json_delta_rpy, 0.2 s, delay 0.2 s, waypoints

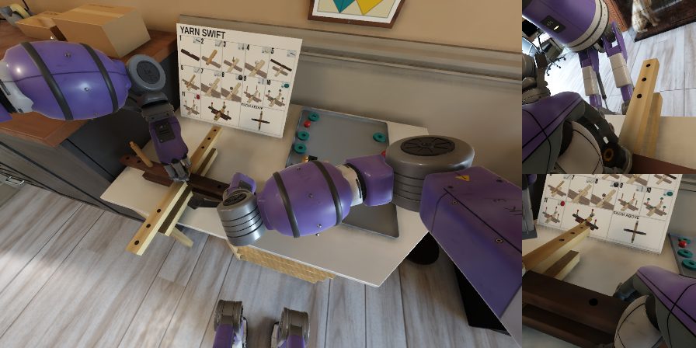R 412 127 23, 8 41 -91, 98 -20 0, 35, tips 15 22 124, 21 72 125, 4 72 125, -13 68 122. L 437 255 91, 1 0 -100, 85 52 0, 26, tips 14 -26 124, 24 -67 125, 6 -66 125, -10 -44 55. Base. Head 7 56. Camera 184 8 493, 55 7 -83, 12 -99 0

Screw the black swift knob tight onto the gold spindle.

{"right": {"position": {"x": 0.0, "y": 0.5, "z": 0.1}, "rotation": {"roll": 0.0, "pitch": 0.0, "yaw": 0.1}, "grip": 0.20, "thumb": {"thumb_x": 0.0, "thumb_y": 21.8, "thumb_z": -5.9}, "index": {"index_x": -0.7, "index_y": -12.9, "index_z": -2.9}, "middle": {"middle_x": 0.2, "middle_y": -6.9, "middle_z": -1.9}, "ring": {"ring_x": 1.0, "ring_y": -2.9, "ring_z": -1.0}}, "left": {"position": {"x": -1.2, "y": 0.3, "z": -1.5}, "rotation": {"roll": 0.4, "pitch": 0.5, "yaw": -5.7}, "grip": 0.39, "thumb": {"thumb_x": 1.0, "thumb_y": 7.6, "thumb_z": -0.9}, "index": {"index_x": -0.2, "index_y": -7.1, "index_z": 0.1}, "middle": {"middle_x": 0.0, "middle_y": -8.1, "middle_z": 0.1}, "ring": {"ring_x": 0.0, "ring_y": 1.0, "ring_z": 2.0}}, "base": {"forward": -0.1, "left": -0.1, "turn_left": 0.0}, "head": {"pan": 0.1, "tilt": 0.0}}
